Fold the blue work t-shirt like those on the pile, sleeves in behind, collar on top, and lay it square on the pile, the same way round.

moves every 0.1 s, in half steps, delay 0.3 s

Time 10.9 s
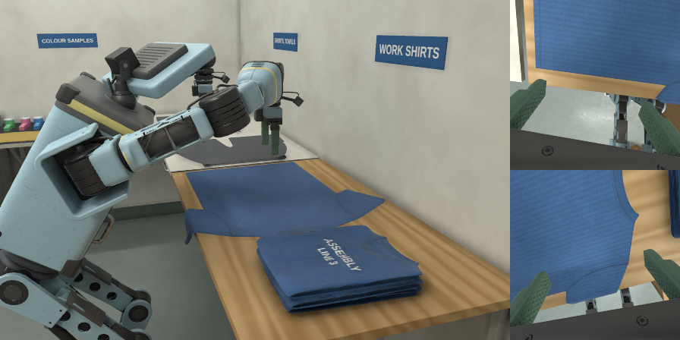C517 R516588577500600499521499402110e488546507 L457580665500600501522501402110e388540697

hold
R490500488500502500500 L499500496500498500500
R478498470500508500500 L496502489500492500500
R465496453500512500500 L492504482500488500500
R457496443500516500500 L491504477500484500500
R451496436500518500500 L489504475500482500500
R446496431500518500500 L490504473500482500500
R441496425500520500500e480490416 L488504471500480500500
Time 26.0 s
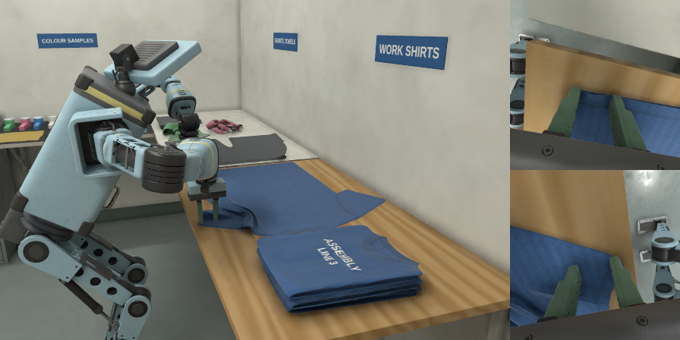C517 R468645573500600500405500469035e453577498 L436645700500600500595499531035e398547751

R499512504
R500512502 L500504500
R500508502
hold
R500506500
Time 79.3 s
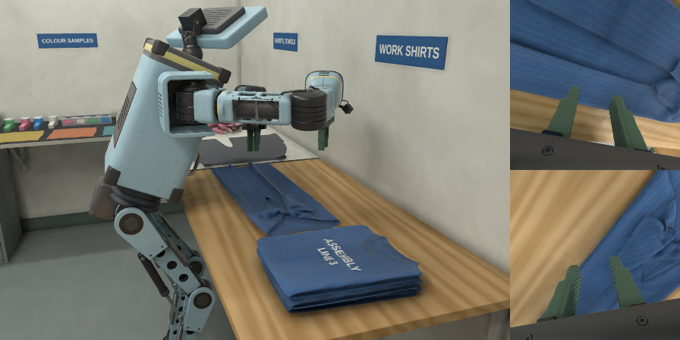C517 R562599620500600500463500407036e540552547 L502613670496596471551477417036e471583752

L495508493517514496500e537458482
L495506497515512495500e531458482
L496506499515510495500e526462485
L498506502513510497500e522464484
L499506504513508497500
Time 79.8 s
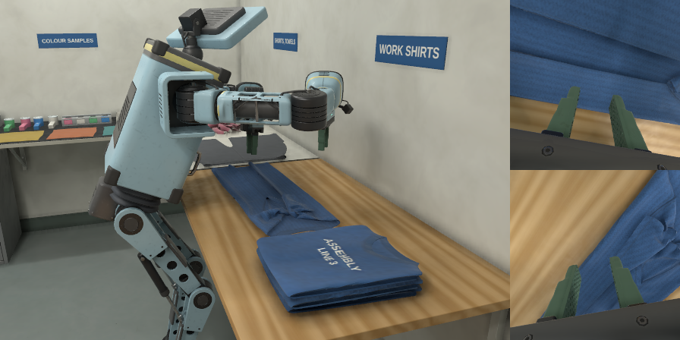C517 R562600620500600500463500407036e540552547 L500615667497599487538489408036e482572747

L501504504511506496500e515476489
L501504504509504498500
Le507482495
L500502502502502498500
hold
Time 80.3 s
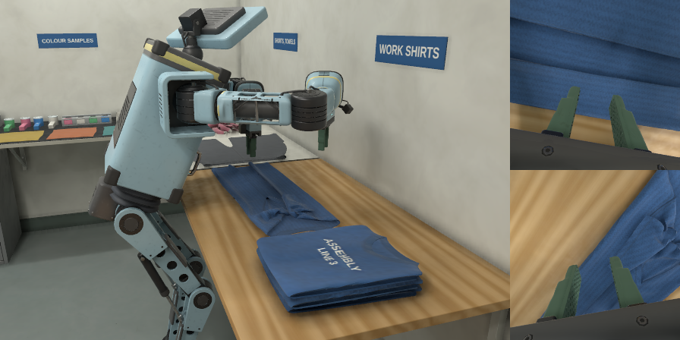C517 R562599620500600500463500407036e540552547 L500617668500600499532499405036e486565744

hold
hold
B499502500
B496507500
B493513500
L498500502500500500500 B490520500
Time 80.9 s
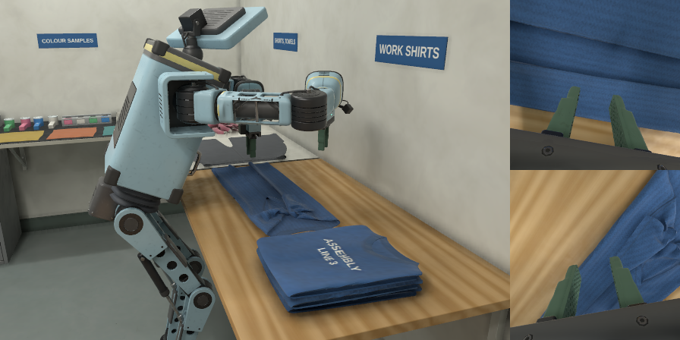C517 R562599620500600500463500407036e540552547 L500617668500600500531500405036e487563744

B487525500
B485529499
B483532499
B482535499
B481536500
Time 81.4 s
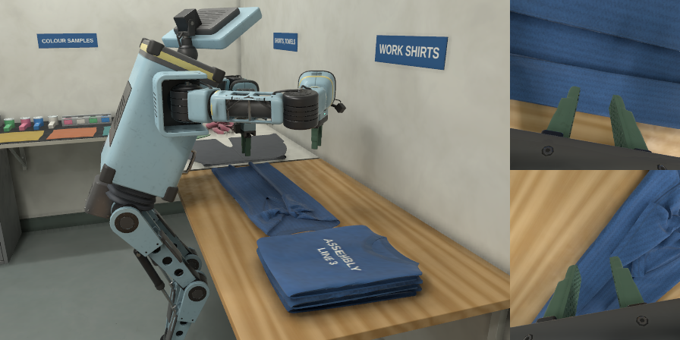C517 R554600628500600500463500407036e531552555 L493617676500600500531500405036e478563752

B481535500
B482534500
B484531499
L500500500 B486527499
B488523499
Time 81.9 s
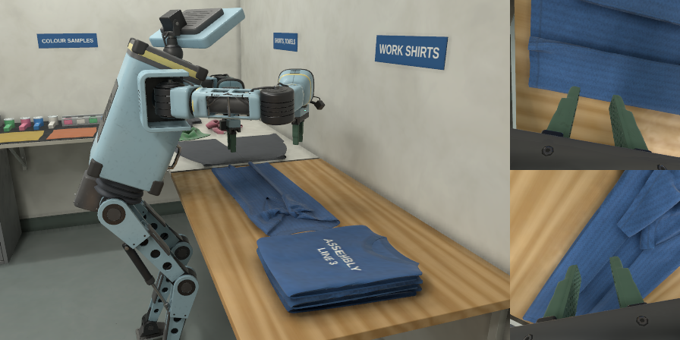C517 R539599642500600500462500407036e516552570 L477617690500600500531500405036e463563767

B491518500
B494512500
hold
hold
hold
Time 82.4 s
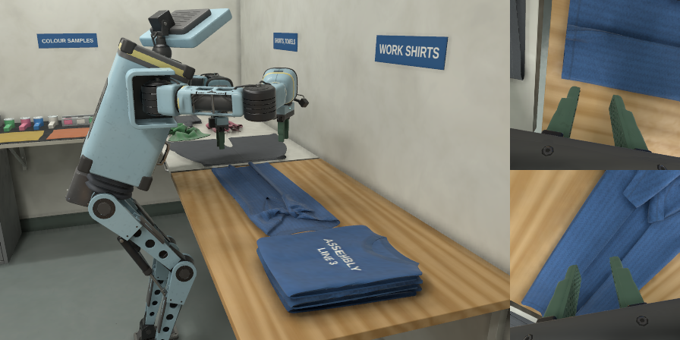C517 R528599652500600499462500407036e507552579 L467617700500600500530500405036e454563776

hold
hold
R494504527500494500500 L497504503
R490510553500488500500 L499510504
R488516573500484500500 L499514504
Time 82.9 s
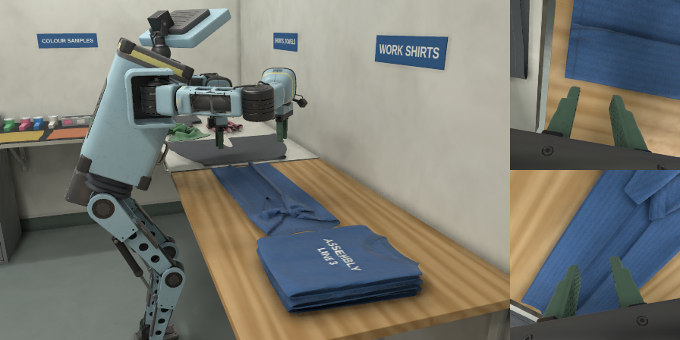C517 R528599652500600500462500407036e507552579 L467617700500600500530500405036e454563776

R486518583500482500500 L499514506
R482522588500480500500 L497516505
R481524592500478500503 L496518507
R481530596500476500500 L496520507
R481534596500474500500 L496520507
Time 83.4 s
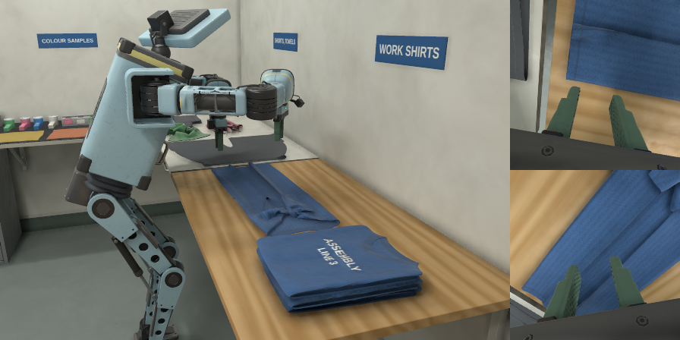C517 R525603669500600500474500403036e510554596 L467620702500600500530500405036e453565777

R481540594500474498500 L496520507
R482542590502474498500 L496520507500500500503
R483546584502476500500 L497520505
R483550578500476500500 L499520506
R484552572500476498500 L498520508
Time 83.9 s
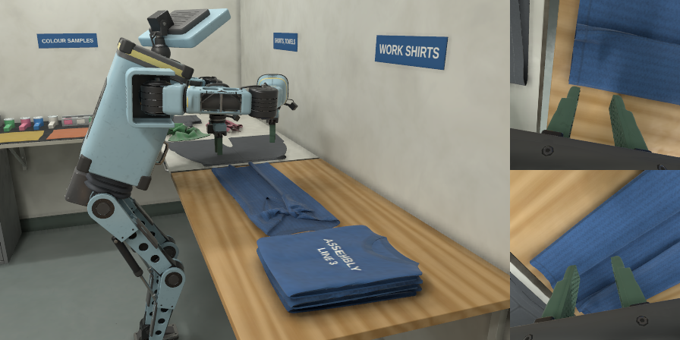C517 R520612694500600499497499400039e509559620 L466625704500600500530500405036e451568779

R483550566502476498500 L496518507
R485550558502478500500 L497516505
R487546550500480500500 L497516505
R491542541500484498500 L499514506
R493536533500488498500 L499510504500498500500
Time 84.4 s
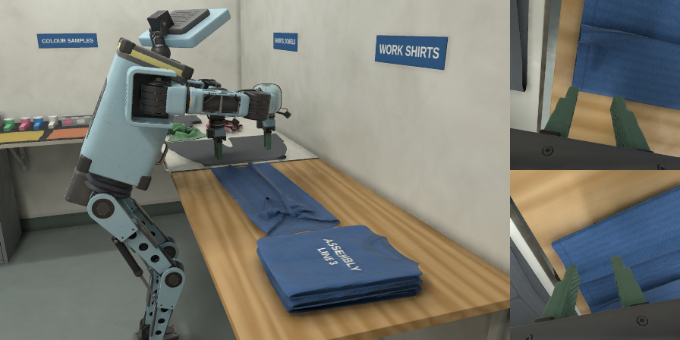C517 R515625714500600500520500402039e503565639 L465630705500600500530500405039e449571780

R496522518500492500500 L500506502
hold
hold
hold
hold
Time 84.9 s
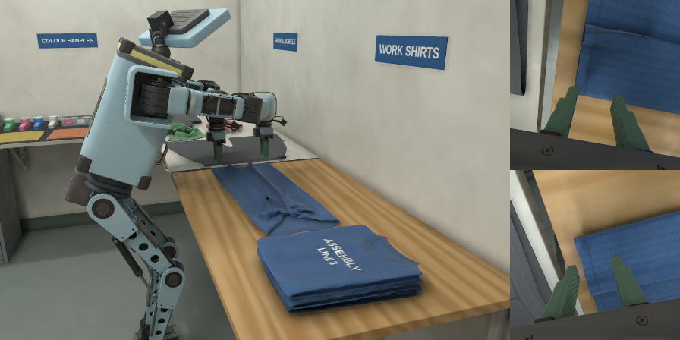C517 R513634722500600499531499405039e498569647 L464633706500600500531500405039e448572781

hold
hold
R500498500
hold
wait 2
R502508498 L498508500
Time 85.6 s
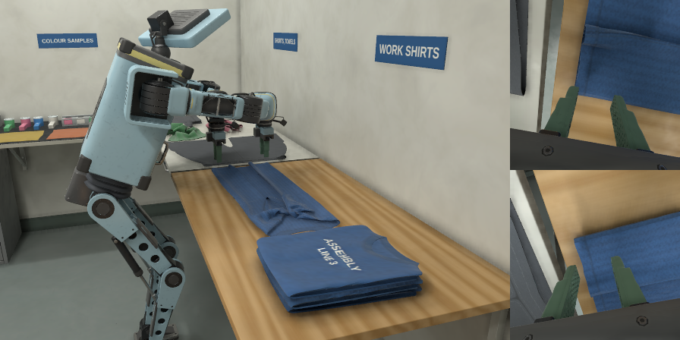C517 R513634722500600500531500405039e498568647 L464633706500600500531500405039e448572781

R504516499 L498516500
R504524499 L498522500
R504526499502500500500 L496524499
R507528497 L496526499
R507526497 L496524499500502500500
R504524501 L496522499
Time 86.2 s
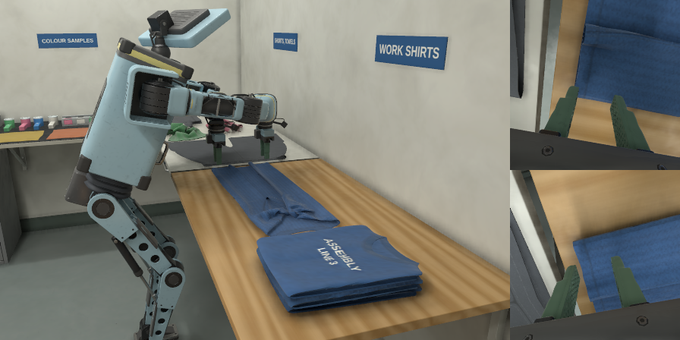C517 R514638722500600500531500405039e497571647 L464637706500600500531500405039e447575780

R504518501 L498518500
R502510500 L500510500
L500504500
hold
hold
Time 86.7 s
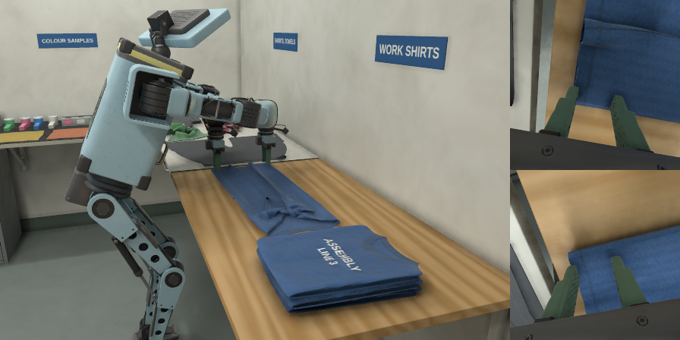C517 R515644722500600500531500405039e496573648 L463642706500600500530500405039e446577780

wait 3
R500502500 L500502500
R500508500 L500506500
R500514500 L500512500
R500514500 L500514500
R500512500 L500512500
R500510500 L500508500
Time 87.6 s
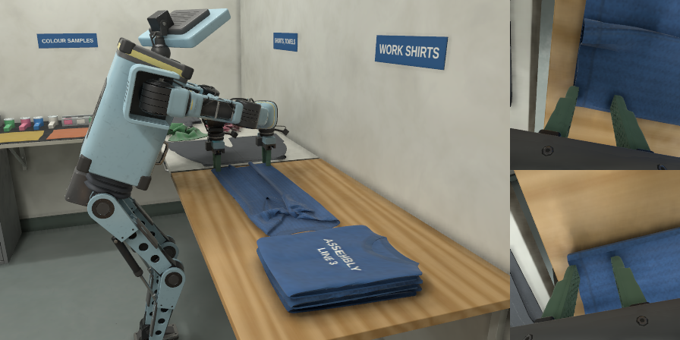C517 R515645722500600500531501405039e496574648 L463643706500600500530500405039e446578780

R500508500
hold
L500504500
hold
hold
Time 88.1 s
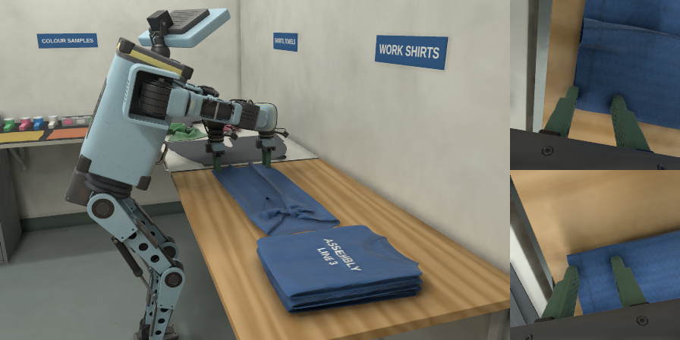C517 R515647722500600500531500405039e495575649 L463645706500600500530500405039e446579780

hold
R500506498500500500494 L500506500498500500493
R503506497 L500504498
R503506495500500500495 L501504496500500500495
R503506495 L501504494
R501506494500500500494 L501504494500500500494
R502506492 L503504495
R504506493500500500495 L503504495498500500495
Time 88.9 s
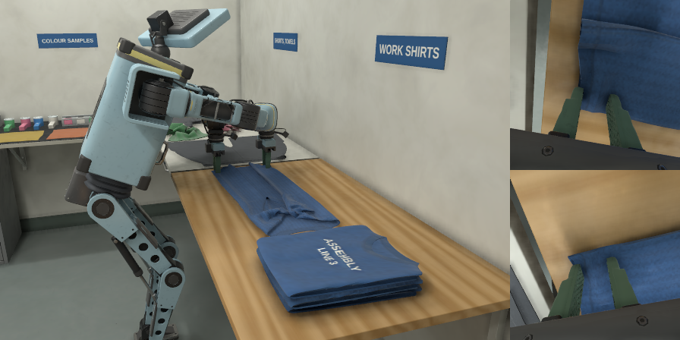C517 R515647721500600501531501405029e496575648 L463645706500600500530500405028e446579779

R504506493 L503504495
R502506492498500500494 L503506495500500500494
R504506493 L503504495
R503508495500500502495 L501504494500500500496
R502508492 L501506494
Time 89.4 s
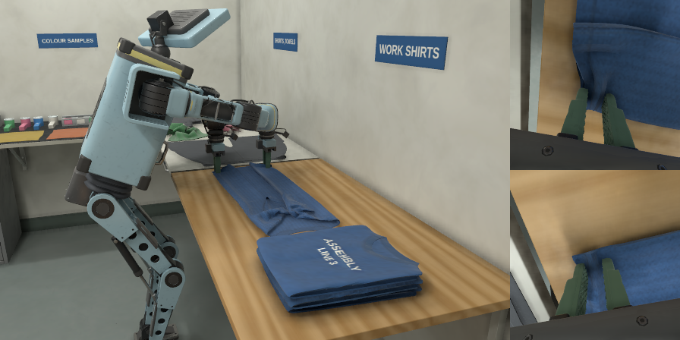C517 R516647720500600501531501405015e497575646 L464645704500600500530500405014e447579778

R502506492500500500497 L503504495500498500497
R504506493 L503504495
R504508493 L503506495
R502506490 L501504494
L501504494
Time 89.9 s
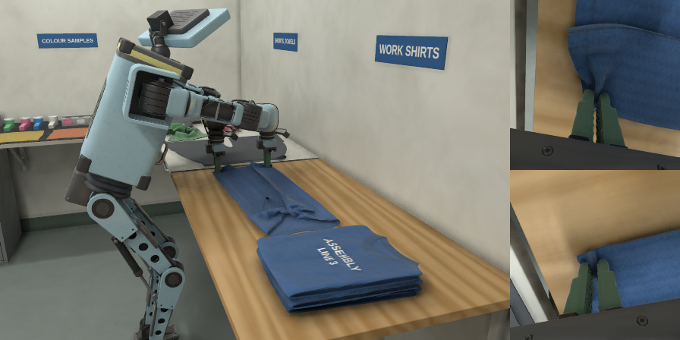C517 R516647719500600501531501405008e497575645 L464645703500600500531500405005e448580777

R503508495
hold
hold
hold
hold
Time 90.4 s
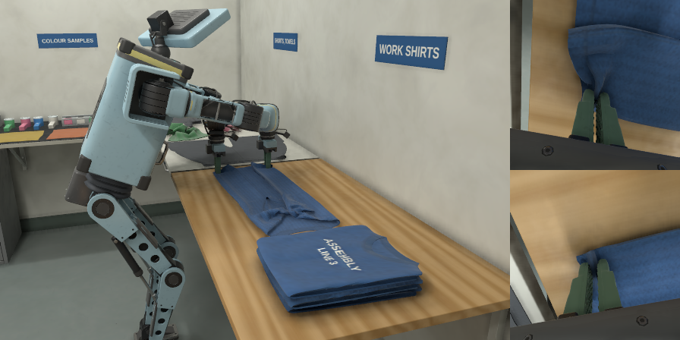C517 R516647718500600501531501405008e498575644 L464645702500600500531500405005e449580776

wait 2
R505496485498502502500 L505494489498500502500
R510484474496502501500 L507482477
R513472468 L511472468
R511464468 L512466466
R513460462 L512462464
R511458459 L513458460
R514454458 L514454456
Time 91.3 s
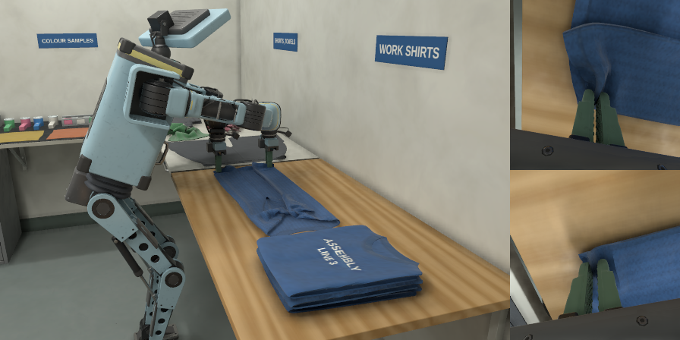C517 R518643712500600499530499405008e502572638 L466641697500600500531500405005e453578771

R514454454 L514454456
R515452452 L514452454
R515450452 L515450452
R517448451 L517448451
R517448451 L517448451500502502500
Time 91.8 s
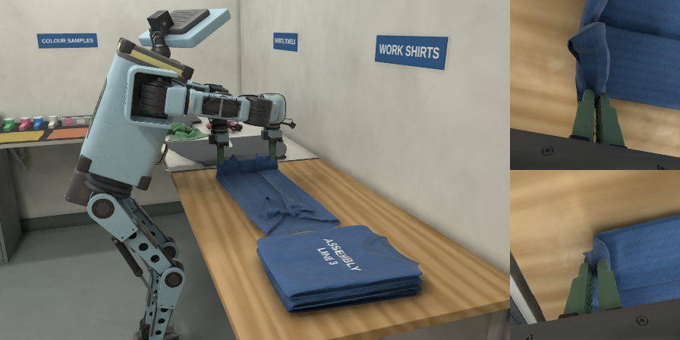C517 R522631701500600499530500405008e508566625 L470629686500600500531500405005e461573761

R515450450 L515450450
R515450452 L515450452
R515450452 L514450454
R514452454 L514452454
R514456456 L514456456
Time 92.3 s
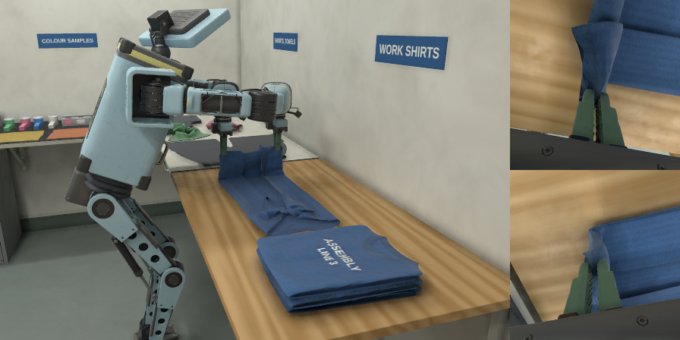C517 R526617688500600499530500405008e510558612 L474615673499600500530500405005e468566748

R514458458 L514458458
R513460462 L512460464
R512462466 L511464468
R509470471 L511468470e505462470
R508476475 L508474475e503454478
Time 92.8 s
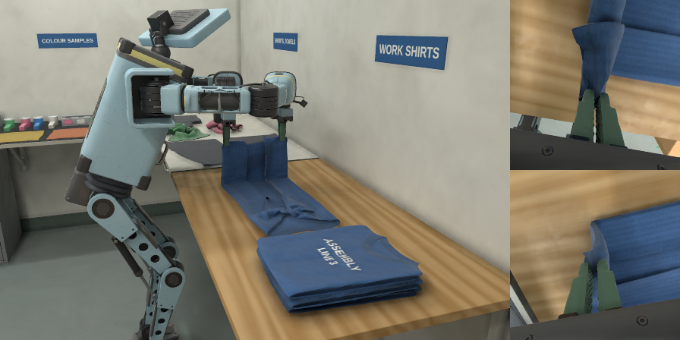C517 R530604676499600500530500405008e511553601 L478603661499600499530500405005e471559736

R505484485 L505486485e501468486
L501496496
hold
hold
hold
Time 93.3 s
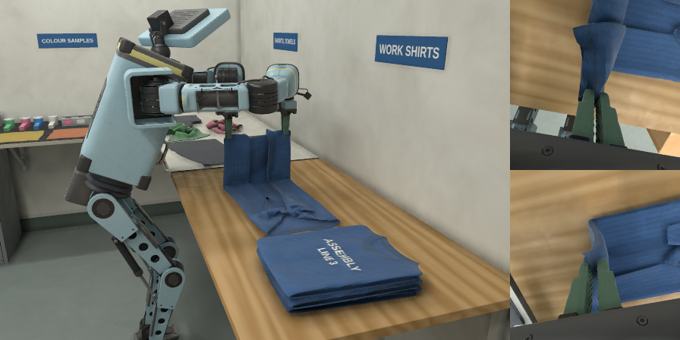C517 R532598670499600499530500405008e510550597 L480596655499600500530500405005e472551731

hold
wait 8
R500500502 L500500502 B500499500
R499500504 L499500504 B500497500
R497500505 L499500506 B500496500
R496500507 L498500508 B500495500
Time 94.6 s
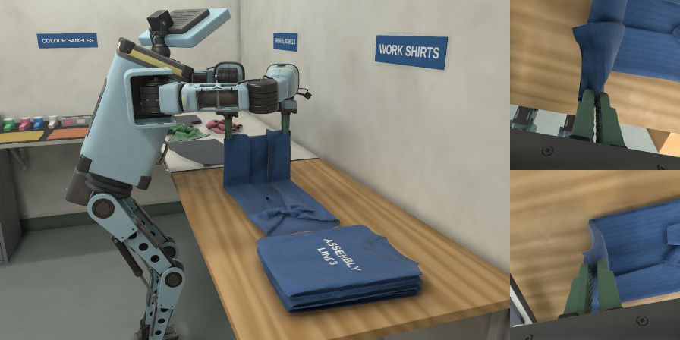C517 R532598670499600499530500405008e510550597 L480596655499600499530499405005e472551731

R495500511 L495500511 B500495500
R497500514 L495500513 B500493500
R497500516 L495500515 B500492500
R494500517 L495500515 B500491500
R494500519 L494500517 B501490500
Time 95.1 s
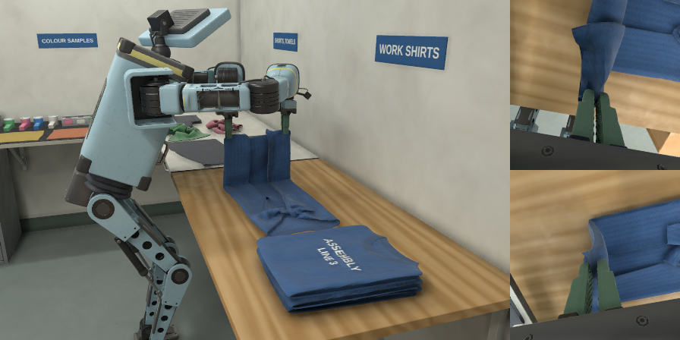C517 R532598670499600499530499405008e512550596 L480596655499600499530499405005e473551731

R493500521 L495500523 B501489500
R493500523 L495500523 B500488500
R492500525 L492500525 B500487500
R490500524 L488500524 B500486500
R490500526 L492500527 B500486500
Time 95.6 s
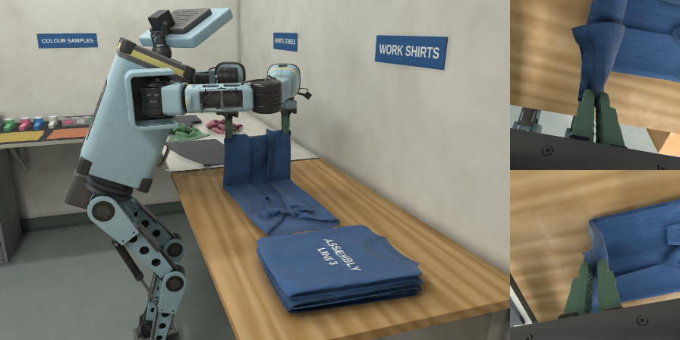C517 R533598670499600499530499405008e514550596 L481596655499600499530499405005e474552731

R491500529 L491500529 B500485501
R491500531 L491500531 B500484501
R489500530 L491500531 B500484500
R490500528 L491500529 B500484500
R489500530 L489500530 B500483500
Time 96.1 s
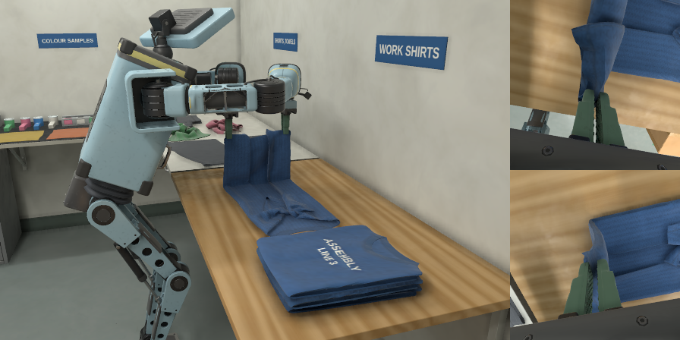C517 R532598671499600499530499405008e516550596 L480596655499600499531499405005e474552731

R489500532 L489500532 B501483500
R489500532 L491500533 B501483500
R491500533 L490500535 B500483500
R488500534 L488500534 B500482500
R489498532 L489500532 B500483500
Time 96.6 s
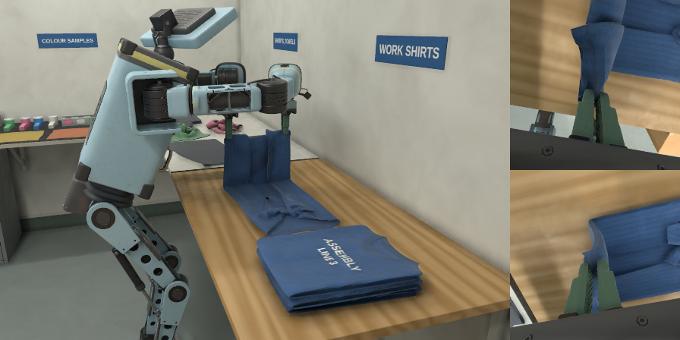C517 R532598670499600499530499405008e518550595 L480596655499600499530499405005e475553731

R491500531 L491500531 B500483500
R491500531 L491500531 B500483500
R489500530 L489500530 B500484500
R490500528 L489500530 B500484501
R489500530 L491500529 B500485501
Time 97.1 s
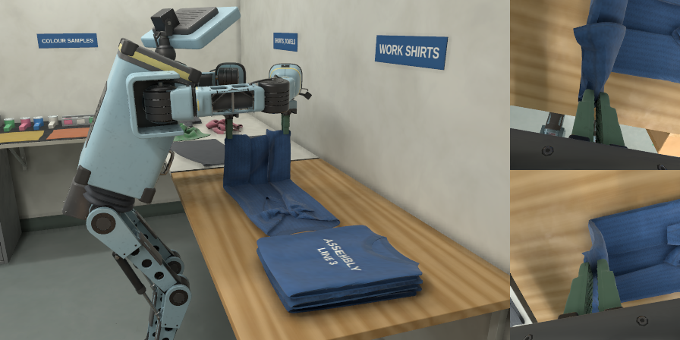C517 R532598670499600499530499405008e519549595 L480596655499600499530499405005e474554731

R490500528 L492500527 B501485500
R492500527 L492500527 B501486500
R492500525 L492500525 B500487500
R493500523 L493500523 B500488500
R491498521 L491500521 B500489500
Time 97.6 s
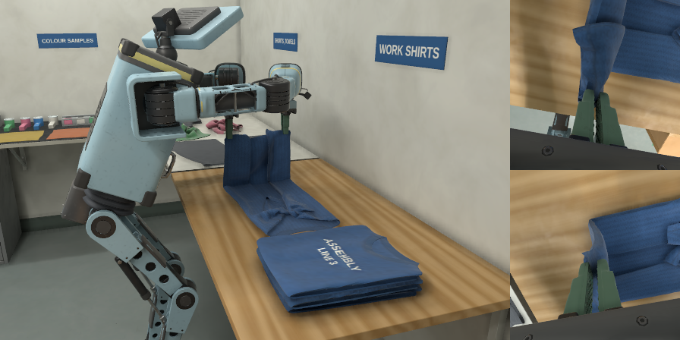C517 R532598670500600499531499405008e519549595 L480596655499600499531499405005e472554730

R494500519 L494500519 B500490500
R494500517 L496500520 B500490500
R495500515 L494500517 B500491500
R495500513 L495500513 B500493500
R497500512 L495500511 B500494500
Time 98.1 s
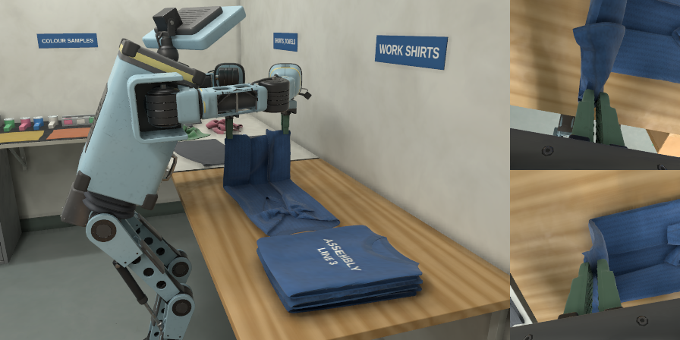C517 R532598670500600499530499405008e519549595 L480596655499600499531499405005e470555730

R497500512 L498500510 B500495500
R498500508 L498500508 B500496500
R499500504
R500500502
hold
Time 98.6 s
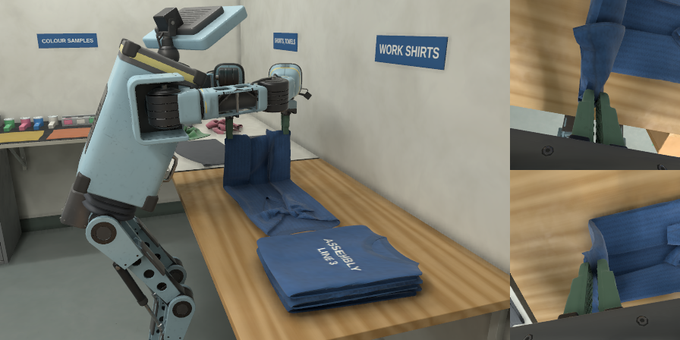C517 R532598670500600499531499405008e518549595 L480596655499600499531499405005e469555730

hold
hold
hold
hold
hold
